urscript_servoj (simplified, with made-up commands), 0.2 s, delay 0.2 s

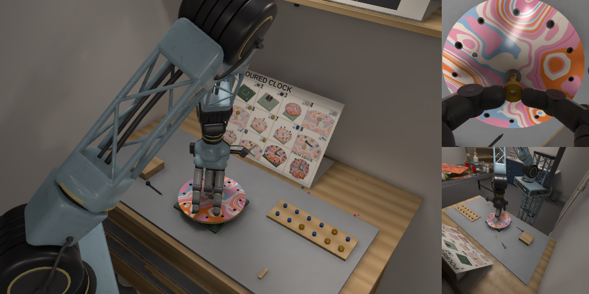R joints -1 41 44 120 -48 38 -161, 510 326 956, 0 -1 -100, -52 -85 1, 16, tips 0 -23 159, 30 95 176, 0 16 161, -30 95 176. Torso joints 583. Camera 164 -516 1778, 32 74 -59, 92 -39 2
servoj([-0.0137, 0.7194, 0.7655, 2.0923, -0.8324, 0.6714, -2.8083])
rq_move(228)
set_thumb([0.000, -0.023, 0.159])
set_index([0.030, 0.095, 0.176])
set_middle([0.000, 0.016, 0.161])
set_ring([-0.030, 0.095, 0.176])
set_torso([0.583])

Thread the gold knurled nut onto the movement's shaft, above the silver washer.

servoj([-0.0169, 0.7232, 0.7615, 2.0916, -0.8366, 0.6684, -2.8049])
rq_move(253)
set_thumb([0.000, -0.015, 0.154])
set_index([0.030, 0.095, 0.177])
set_middle([0.000, 0.004, 0.154])
